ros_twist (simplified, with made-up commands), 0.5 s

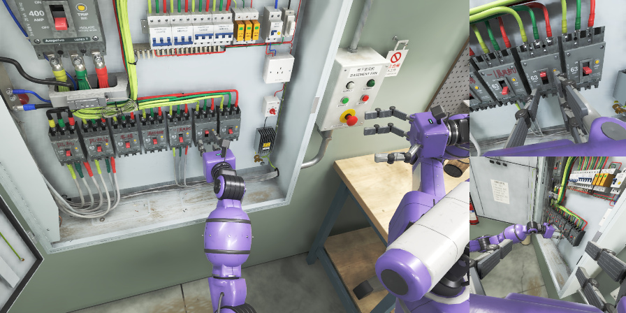R 295 -260 1432, 89 35 -29, 36 -93 -2, 128. L 748 -220 1228, 69 -69 -21, -71 -71 0, 35. Camera 341 466 1941, 30 -66 -69, -88 -47 7

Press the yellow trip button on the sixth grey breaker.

right_twist: {linear: {x: 0.000, y: 0.000, z: 0.000}, angular: {x: 0.00, y: 0.00, z: 0.00}}
right_gripper: {position: 0.128}
left_twist: {linear: {x: 0.012, y: -0.012, z: 0.000}, angular: {x: 0.00, y: 0.00, z: 0.00}}
left_gripper: {position: 0.035}
